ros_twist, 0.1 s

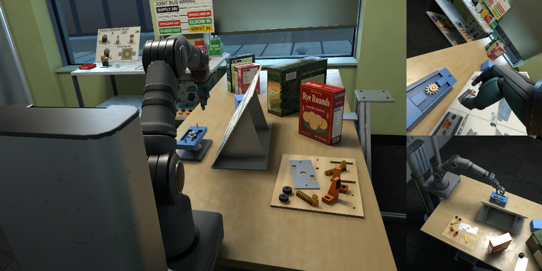R 645 76 192, 0 -1 -100, 99 12 0, 21, tips 13 16 104, 13 63 105, 5 37 62. Base. Camera -437 -282 586, 86 30 -41, 29 -95 -9

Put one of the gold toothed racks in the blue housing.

twist: {linear: {x: 0.017, y: -0.177, z: 0.216}, angular: {x: 0.00, y: -0.01, z: -0.38}}
gripper: {position: 0.018}
thumb: {thumb_x: 0.000, thumb_y: 0.028, thumb_z: 0.000}
index: {index_x: 0.000, index_y: -0.017, index_z: 0.000}
middle: {middle_x: 0.000, middle_y: 0.000, middle_z: 0.000}
cmd_vel: {linear: {x: 0.000, y: 0.000}, angular: {z: 0.00}}
